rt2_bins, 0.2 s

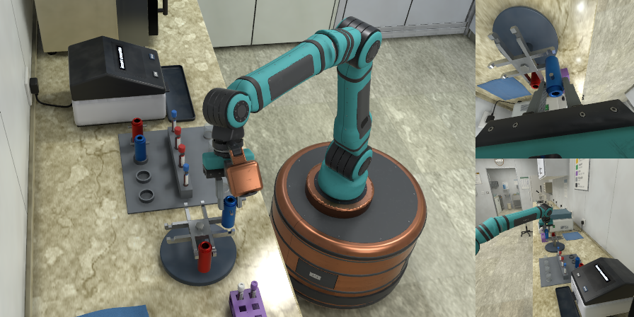R 694 468 183, 5 45 -89, -100 9 0, 31. Camera 1034 1313 1225, -27 -66 -70, -95 31 8

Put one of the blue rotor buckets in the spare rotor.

0 128 128 114 128 128 128 205
